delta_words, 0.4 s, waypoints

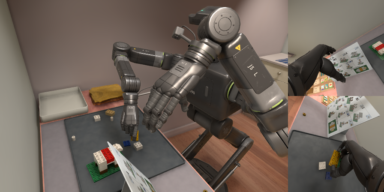R -26 552 644, 4 100 1, 0 1 -100, 36, tips 16 12 111, 15 81 111, 6 45 65, -10 42 58, -22 41 53. L 62 260 381, 0 100 0, 84 0 54, 96, tips 15 12 123, 21 -106 124, 4 -106 125, -13 -107 122, -28 -104 102. Base. Camera 656, 1 48 88, 100 -2 0

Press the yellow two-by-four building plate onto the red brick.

R left 66 up 17 near 49 ccw 19 tipright 1 close 16t501518496i503483495m500500499r500501499l501501498 L right 0 tipaway 0 B500500500
